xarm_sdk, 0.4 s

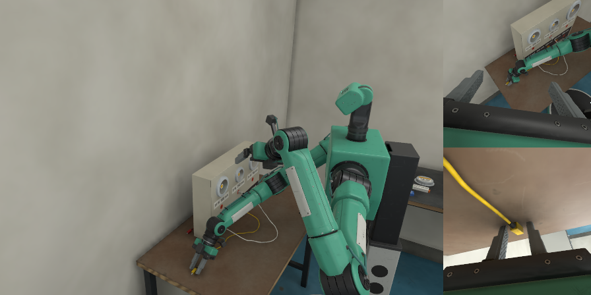R 648 299 16, 28 55 -79, -89 46 0, 32. L 387 387 615, 56 -54 -63, -81 -54 -25, 110. Camera 206 1312 1048, 28 -88 -38, -95 -31 1
right.set_servo_cartesian([648.1, 298.7, 15.6, -180.0, 38.1, -117.4])
right.set_gripper_position(244)
left.set_servo_cartesian([387.1, 386.7, 614.9, -158.3, -47.5, -72.6])
left.set_gripper_position(850)

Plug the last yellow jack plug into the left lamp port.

right.set_servo_cartesian([648.6, 299.5, 15.0, -180.0, 38.0, -117.4])
right.set_gripper_position(0)
left.set_servo_cartesian([387.5, 387.1, 614.9, -158.3, -47.5, -72.6])
